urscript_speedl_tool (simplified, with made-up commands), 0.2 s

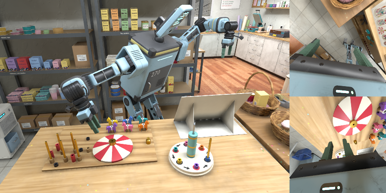R -238 512 725, 34 94 1, -2 -1 100, 32. L 622 347 1431, 0 100 0, -69 0 -72, 110. Base. Camera 727, -1 44 90, 100 2 0

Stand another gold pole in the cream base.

right: speedl(in_tool([0.235, 0.017, -0.024, -0.03, 0.01, -0.10]), a=5)
right: rq_move(181)
left: speedl(in_tool([0.000, 0.000, 0.000, 0.00, 0.00, 0.00]), a=5)
left: rq_move(0)
set_base([0.000, 0.000, 0.00])
